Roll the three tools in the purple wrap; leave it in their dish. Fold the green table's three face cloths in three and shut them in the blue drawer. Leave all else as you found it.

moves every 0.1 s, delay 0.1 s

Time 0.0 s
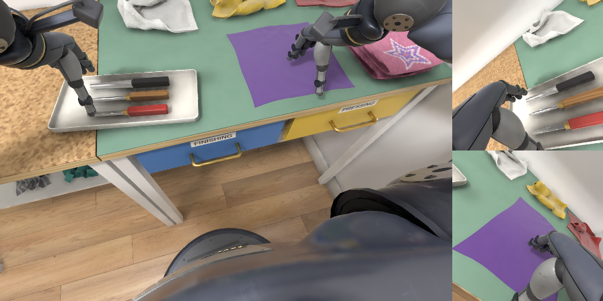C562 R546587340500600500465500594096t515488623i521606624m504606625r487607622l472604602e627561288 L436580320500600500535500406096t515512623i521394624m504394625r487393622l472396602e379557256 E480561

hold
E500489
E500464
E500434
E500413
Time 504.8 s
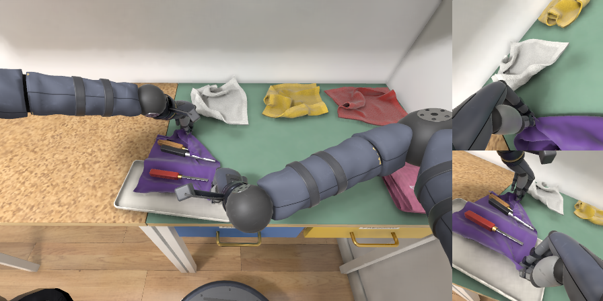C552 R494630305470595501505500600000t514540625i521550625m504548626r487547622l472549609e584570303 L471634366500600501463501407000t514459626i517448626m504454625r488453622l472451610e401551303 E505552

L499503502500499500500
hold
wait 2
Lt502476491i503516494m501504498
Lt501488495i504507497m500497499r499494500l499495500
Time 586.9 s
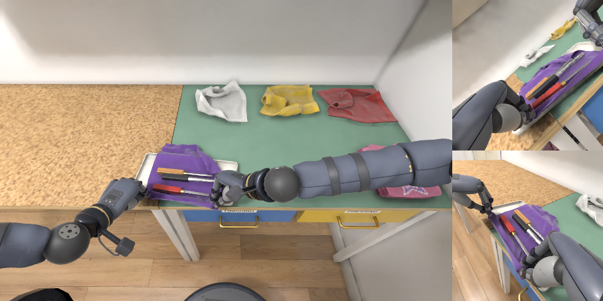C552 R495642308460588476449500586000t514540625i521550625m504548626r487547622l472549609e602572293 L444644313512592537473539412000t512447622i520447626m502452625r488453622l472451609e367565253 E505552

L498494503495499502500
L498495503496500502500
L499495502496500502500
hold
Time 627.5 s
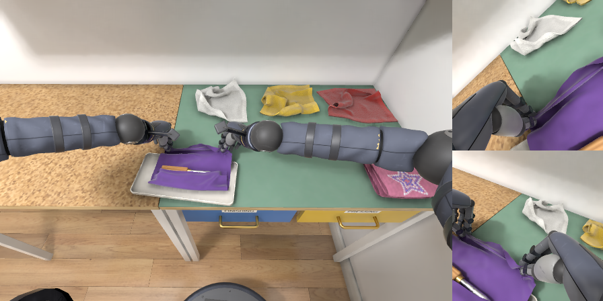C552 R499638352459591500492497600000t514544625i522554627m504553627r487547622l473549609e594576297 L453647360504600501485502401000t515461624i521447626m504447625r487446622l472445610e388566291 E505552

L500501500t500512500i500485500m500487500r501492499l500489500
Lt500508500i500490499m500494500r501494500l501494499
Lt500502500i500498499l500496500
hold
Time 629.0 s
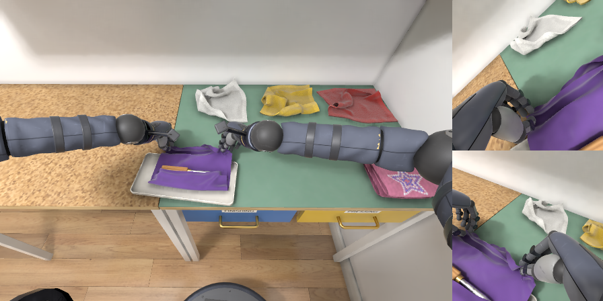C552 R499638352459591500492497600000t514544625i522554627m504553627r487547622l473549609e594576297 L453647360504600501483501401003t516458621i521441624m504438624r488439622l472437609e388565291 E505552

L496481499501515500500t499511503i500495501m500497501r500495500l500496500
L495481499501517500500t499514504i500493502m500496502r500494500l500494500
L495486498501517500500m500497501l500496500
L496491498501517501500t500506501
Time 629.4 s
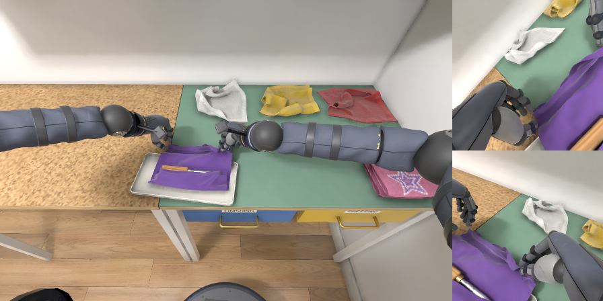C552 R499638352459591500491496600000t514544625i522554627m504553627r487547622l473549609e594576297 L451640359504600502460503408021t515470624i521434626m504434625r488434622l472432609e384559288 E505552

L495496496502517503500
L495498494503517503500t500501500e496488497
L495498491503518503500
L495498489503518503500
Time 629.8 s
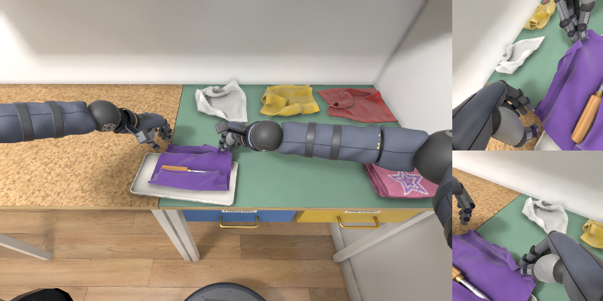C552 R499637351459591500491497600000t514544625i522554627m504553627r487547622l473549609e594576297 L449638357500600505438504422024t515473624i521434626m504434625r488433622l472431609e382554286 E505552

L495498488503517504500
L496499487503517504500
L496499486503518503500
L496500486503518503500
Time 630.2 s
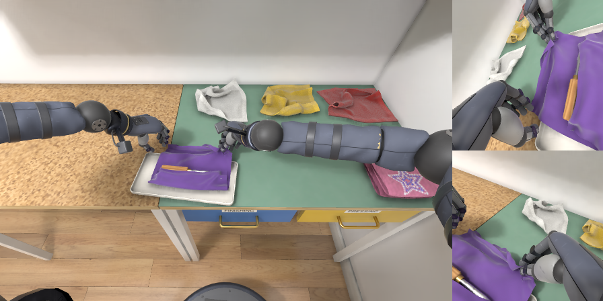C552 R499637352459591500491496600000t514544625i522554627m504553627r487547622l473549609e594576297 L446637351497599510420503441024t515473624i521434626m504434625r488433622l472431609e380553282 E505552

L496500487503518503500
L496500487502517501500
L497500488502517498500
L497502489501517496500
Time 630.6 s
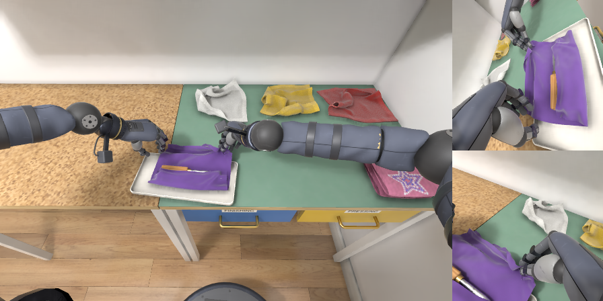C552 R499637352459591500492496600000t514544625i522554627m504553627r487547622l473549609e594576297 L445637346499599514407504463024t515473624i521434626m504434625r488433622l472431609e377556277 E505552

L496502489501517495500
L497502489501517494500
L497502489501517493500e498509495
L497503489501517493500e500506499
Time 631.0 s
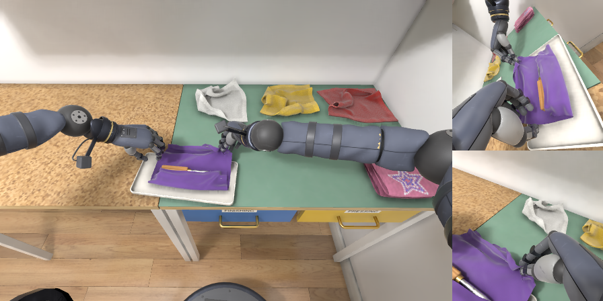C552 R499637352459591500492496600000t514544625i522554627m504553627r487547622l473549609e594576297 L444638341512598515402513488024t515473624i521434626m504434625r488433622l472431609e375561274 E505552

L498504489501517493500e501508500
L499504489501517494500
L499503490501515494500
L499502494500508497500
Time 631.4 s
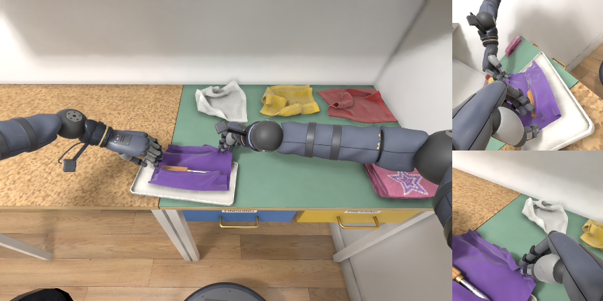C552 R499638352459591500492497600000t514544625i522554627m504553627r487547622l473549609e594576297 L444640336525596512403523512024t515473624i521434626m504434625r488433622l472431609e376565274 E505552

hold
hold
L501500500500500500500
hold
L501499500499496501500t500502500i500498500m500497500r500498500l500497500
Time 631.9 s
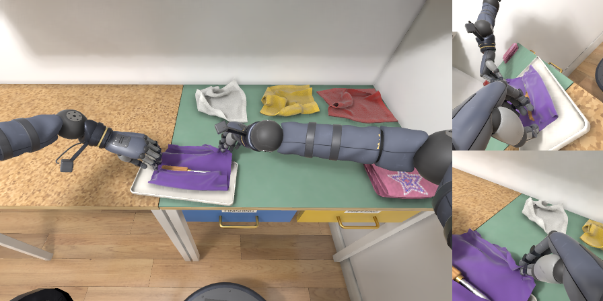C552 R499638352459591500492496600000t514544625i522554627m504553627r487547622l473549609e594576297 L444640336525596511404524514024t515473624i521434626m504434625r488433622l472431609e376565275 E505552

L503499499498489502500
L505498499498484503500t500502500
L506498499497482503500
L506498500497482504500
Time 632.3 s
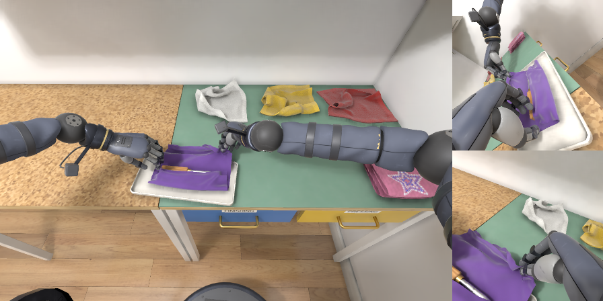C552 R499638352459591500491496600000t514544625i522554627m504553627r487547622l473549609e594576297 L446640336519597512402520493028t515475624i521432626m504431625r488431622l472429609e374563272 E505552

L506499499497483504500
L506499499497483503500e499489500
L506499499497482503500e500487502
L506499500497482504500
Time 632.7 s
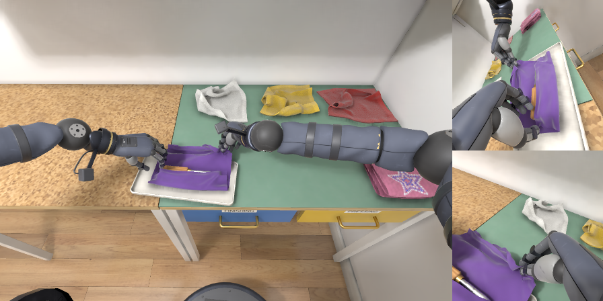C552 R499637352459591500491497600000t514544625i522554627m504553627r487547622l473549609e594576297 L448639335510599511407514467029t515475624i521432626m504431625r488431622l472429609e373559271 E505552

L506499499497483503500
Re500499500 L506499499497483503500e502494504
L506500499497483503500e501502501
Re500500500 L506500500498483503500e501507501
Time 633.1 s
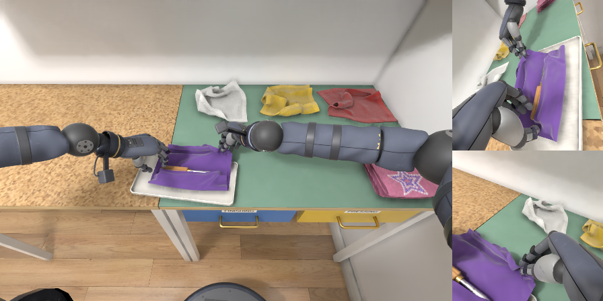C552 R499637352459591500492496600000t514544625i522554627m504553627r487547622l473549609e594576297 L450639335503600509418507444029t515475624i521432626m504431625r488431622l472429609e374556273 E505552

L506500500498482502500
L506499500498481501500
L506500500498481500500
L507501500498482499500
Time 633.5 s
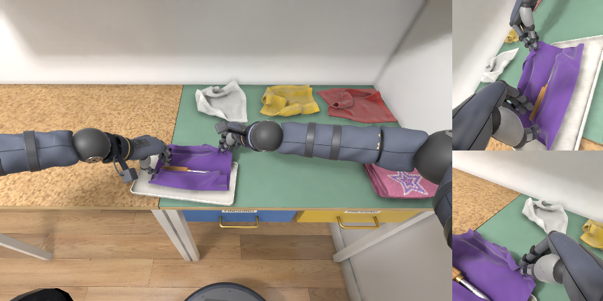C552 R499638352459591500492496600000t514544625i522554627m504553627r487547622l473549609e594576297 L453639335499600505436504423029t515475624i521432626m504431625r488431622l472429609e375560274 E505552

L507502500498482499500
L506502500498482500500
L506502499498482500500
L506502500498482499500
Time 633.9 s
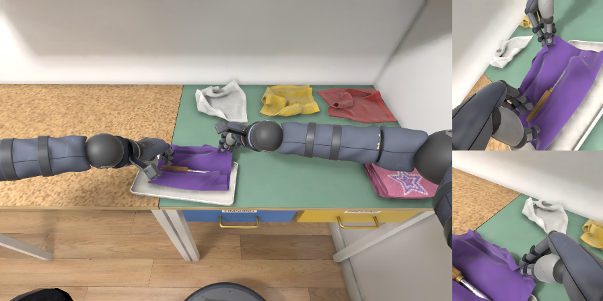C552 R499638352459591500492496600000t514544625i522554627m504553627r487547622l473549609e594576297 L455640334499600502459502409029t515475624i521432626m504431625r488431622l472429609e377565277 E505552

L505503500498482499500
L504503499498483500500e510505513
L503503499499486500500
L502503500499491500500
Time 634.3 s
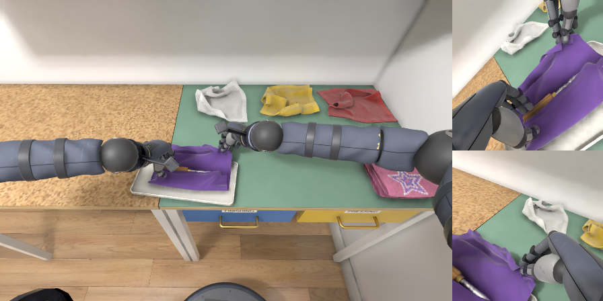C552 R499638352459591500491497600000t514544625i522554627m504553627r487547622l473549609e594576297 L457641334500600500480500402029t515475624i521432626m504431625r488431622l472429609e380567281 E505552

L502505499499496500500
L501505499
L501506499
L501505500
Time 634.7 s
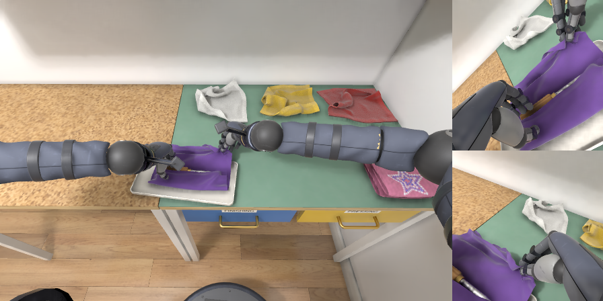C552 R499637352459591500491496600000t514544625i522554627m504553627r487547622l473549609e594576297 L458644334500600499486499401029t515475624i521432626m504431625r488431622l472429609e382569283 E505552

L500503500
Li500499500
hold
hold
L500501500499500501500t500495500i500505500m500505500r500505500l500505500
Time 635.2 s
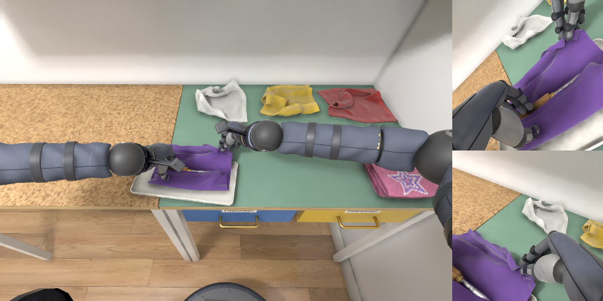C552 R499637352459591500492496600000t514544625i522554627m504553627r487547622l473549609e594576297 L458644334500600499486499401028t515475624i521432625m504431625r488431622l472429609e382569283 E505552

L500501500498500502500
Lt500495500i500505500m500505500r500505500l500505500
Lt500496500i500506500m500505500r500505500l500505500
Lt500496500i500506500m500505500r500505500l500505500
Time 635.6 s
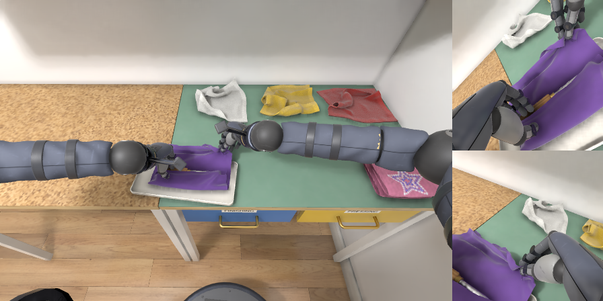C552 R499637352459591500492496600000t514544625i522554627m504553627r487547622l473549609e594576297 L458644334499600497486497401018t515470624i521437626m504436625r488437622l472434609e383569284 E505552

Lt500496500i500506500m500505500r500505500l501506500
Lt500495500i500506500m500505500r500505500l501506500
Lt500495500i500506500m500505500r500505500l500505500
Lt500495500i500507500m500505500r500505500l500505500
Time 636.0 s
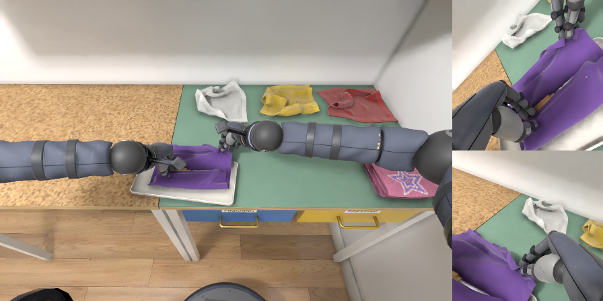C552 R499637352459591500492496600000t514544625i522554627m504553627r487547622l473549609e594576297 L458644334499600497486497401006t515464625i521444626m504443625r488443622l473442609e383569284 E505552

Lt500495500i500507499m500505500r500506500l500505500
Lt500495500i500507498m500506500r500506500l500505500
Lt500494500m500506500r500506500l500506500
Lt500493500m500505500
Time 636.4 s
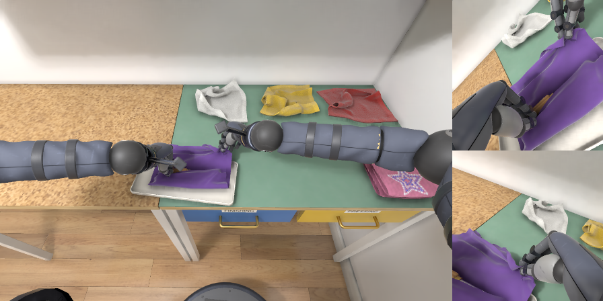C552 R499637352459591500492496600000t514544625i522554627m504553627r487547622l473549609e594576297 L458644334499600497486497401000t515460625i521450625m504450626r488450622l472448609e383569284 E505552

Lt500493499i500502499m500501499
Lt501490496i499505498m501503498
R500500500 Lt502480493i498511496m501506497
Lt503476491i498513495m501507497
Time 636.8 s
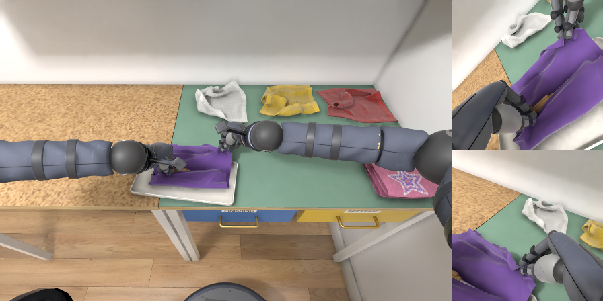C552 R499637352459591500492496600000t514544625i522554627m504553627r487547622l473549609e594576297 L458644334499600497486497401000t514457625i521450625m504452625r488453622l472451609e383569284 E505552

Li499514494
hold
L500501500t503478491
Li494508496
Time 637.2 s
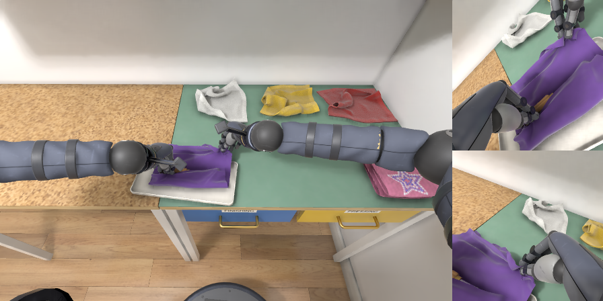C552 R499637351459591500492496600000t514544625i522554627m504553627r487547622l473549609e594576297 L458644334498600497486497401000t515451624i525455624m505452626r488453622l472451609e383569284 E505552

hold
hold
Li498512495
hold
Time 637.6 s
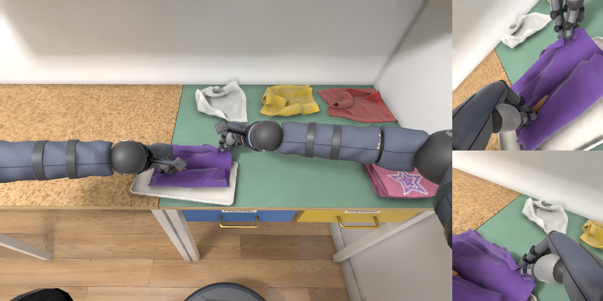C552 R499637352459591500492496600000t514544625i522554627m504553627r487547622l473549609e594576297 L458644334498600497486497401000t513451624i521452625m504451626r488453622l472451609e383569284 E505552

hold
L500499500
L500497499
L500495498
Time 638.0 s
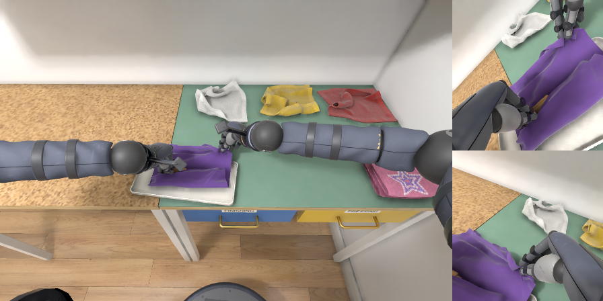C552 R499637351459591500492497600000t514544625i522554627m504553627r487547622l473549609e594576297 L458644334498600497486497401000t513451624i522452625m504451626r488453622l472451609e383569284 E505552

L500493497
L499493497
L499493498
L500495499
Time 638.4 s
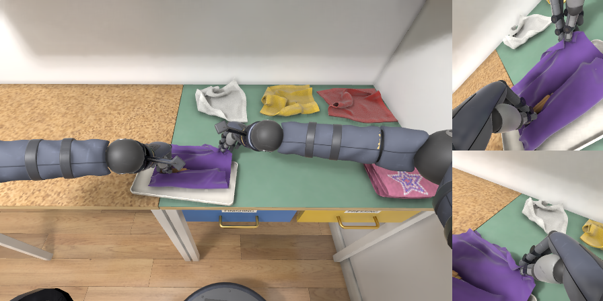C552 R499637352459591500492496600000t514544625i522554627m504553627r487547622l473549609e594576297 L458641332498600497486497401000t513451624i522452625m504451626r488453622l472451609e382568283 E505552

hold
Lt502506501i499497501m500498499r500496500l500496500
Lt501506501
Lt501506500i500497501m499498500
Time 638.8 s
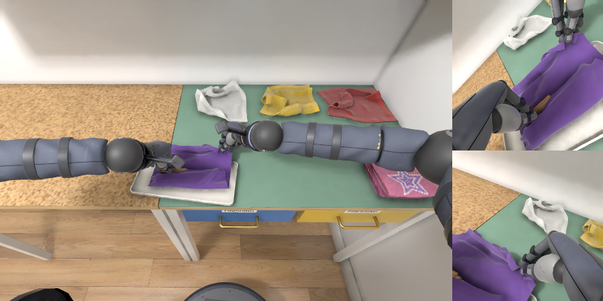C552 R499637351459591500492496600000t514544625i522554627m504553627r487547622l473549609e594576297 L458640332498600497486497401000t513451623i522451625m504450626r488450622l472449609e382567283 E505552

Lt501506501i501498501
Lt501505501
Lt500505501i501498501m499499501
Lt500505500i501497501m499498501
Li501497501
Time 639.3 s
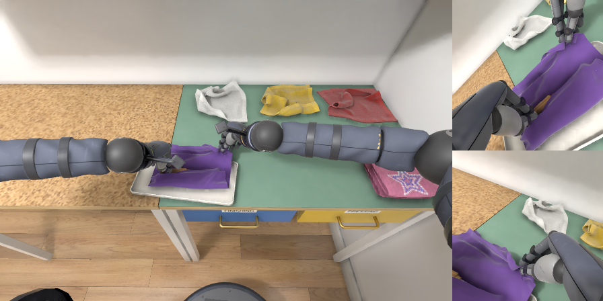C552 R499637351459591500492496600000t514544625i522554627m504553627r487547622l473549609e594576297 L458640332498600497486497401000t513452622i522452625m503450626r488449622l472448609e382567283 E505552

Li502497501m499498501
L498499499501506500500t499507501i502494502m499496501r500497500l500497500
L495498499502513500500t500513501i501489502m499490501r500493500l500492500
L493497499503516500500t500517501i500485501m500486500r499489500l499487500
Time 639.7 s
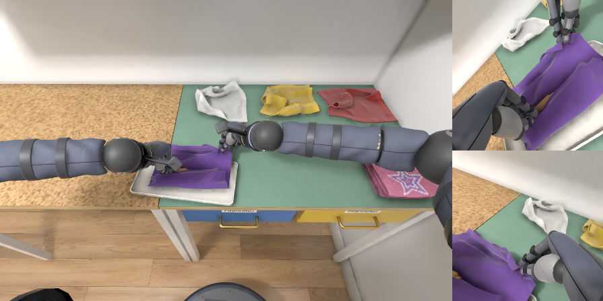C553 R499637351459591500492497600000t514544625i522554627m504553627r487547622l473549609e594576297 L457640332498600498480498402000t512458622i524447627m502446627r488448622l472446609e381567282 E505552

L493497498503517499500t501514501i500487500m501491499r500491500l500491500
L493497498502517499500t501508501i499489500m501493499r500491500l500492500
L493498499502517500500i498496499m501497500l501495500
L494498499503517500500t501500501i498500499m501498500e493491489
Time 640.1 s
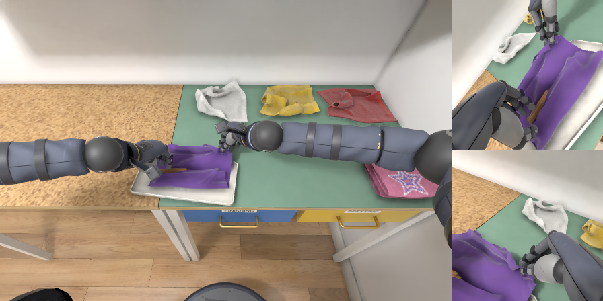C552 R499637351459591500491496600000t514544625i522554627m504553627r487547622l473549609e594576297 L454639332499600502456502410026t513474623i524432628m502434626r487435622l472433609e376564275 E505552

L493499499503517500500e493489490
L493499499502517500500t501499500i499501499
L493499499502518500500
L494500498502518499500t501499500m501501499
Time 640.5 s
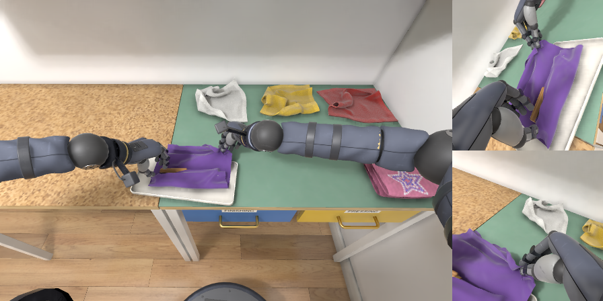C552 R499637351459591500491496600000t514544625i522554627m504553627r487547622l473549609e594576297 L451638332500600507431505428025t514473624i522434626m503433626r487433622l473431609e373559270 E505552

L493500498503517498500
L493500499503516497500
L493500500503516497500
L493501501503516498500
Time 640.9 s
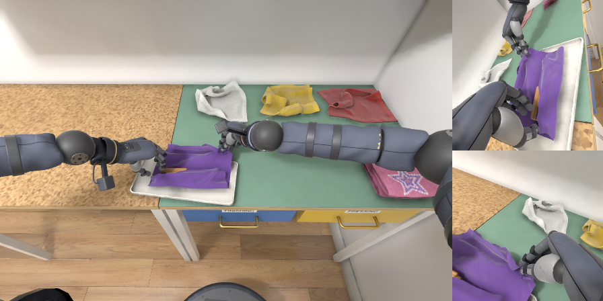C552 R499637352459591500492496600000t514544625i522554627m504553627r487547622l473549609e594576297 L448638331506599511416511447024t514472624i521433626m504434625r487433622l473431609e372556268 E505552

L494501500502517498500
L494501499502517497500
L494500499503518497500
L493501500503518497500
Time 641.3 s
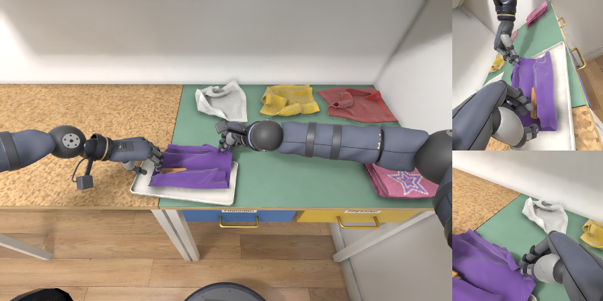C552 R499637351459591500492496600000t514544625i522554627m504553627r487547622l473549609e594576297 L445639331513598512406516470024t514472624i521433626m504434625r487433622l473431609e371559266 E505552

L494501500503517497500
L494501500503517497500
L494501500503518497500
L494502501503518497500
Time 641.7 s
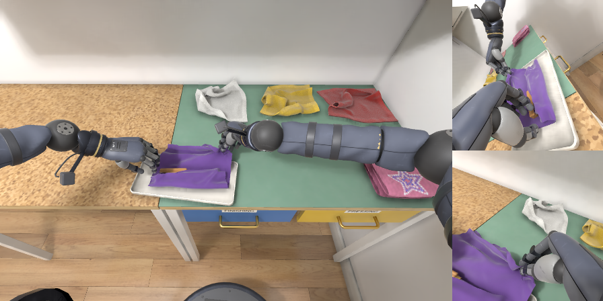C552 R499637351459591500492496600000t514544625i522554627m504553627r487547622l473549609e594576297 L443639331520597512402521496024t514472624i521433626m504434625r487433622l473431609e372562268 E505552

L494502501503517497500
L495502500502512498500
L498501500501505499500
hold
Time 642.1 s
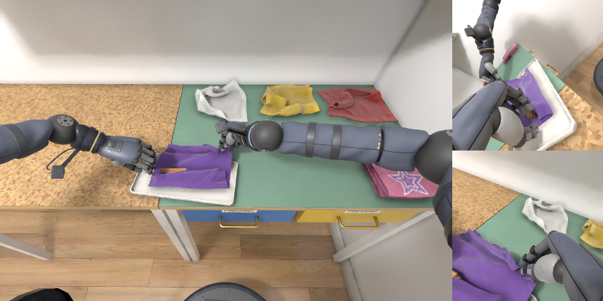C553 R500637351459591500492497600000t514544625i522554627m504553627r487547622l473549609e594576297 L441640332526596511404524514024t514472624i521433626m504434625r487433622l473431609e374564270 E505552

hold
hold
L501502499499501496500
L503504498497501492500
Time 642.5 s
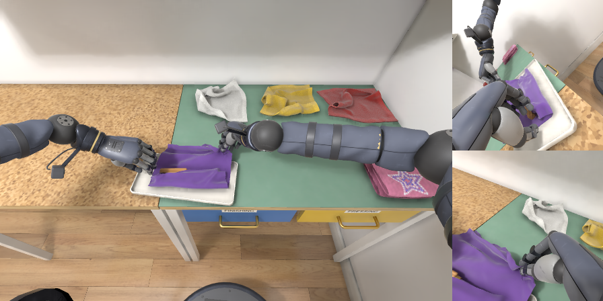C552 R499637351459591500492496600000t514544625i522554627m504553627r487547622l473549609e594576297 L441640331528595511405527515024t514472624i521433626m504434625r487433622l473431609e374565271 E505552

L503505498497501490500
L502505499498501490500
L502506499498501491500
L502507499498501493500
